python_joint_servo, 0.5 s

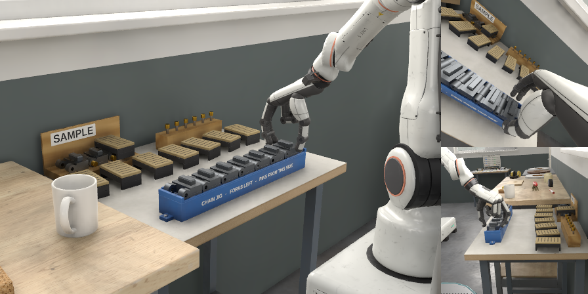R joints 36 2 121 31 37 -76, 529 -230 80, 0 -1 -100, 100 -1 0, 68, tips 21 22 177, 34 111 178, 9 111 178, -14 58 88, -31 56 80. Torso joints 430. Base. Camera -289 966 538, 63 -71 -32, -75 -67 2
arm.servo_j([0.635, 0.033, 2.114, 0.547, 0.646, -1.330])
arm.gripper.move(0.068)
arm.move_thumb(0.021, 0.022, 0.177)
arm.move_index(0.034, 0.111, 0.178)
arm.move_middle(0.009, 0.111, 0.178)
arm.move_ring(-0.014, 0.058, 0.088)
arm.move_little(-0.031, 0.056, 0.080)
torso.move(0.430)
base.move(0.000, 0.000, 0.000)

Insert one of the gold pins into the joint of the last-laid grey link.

arm.servo_j([0.634, -0.026, 2.049, 0.405, 0.761, -1.227])
arm.move_ring(-0.014, 0.058, 0.093)
arm.move_little(-0.030, 0.057, 0.084)
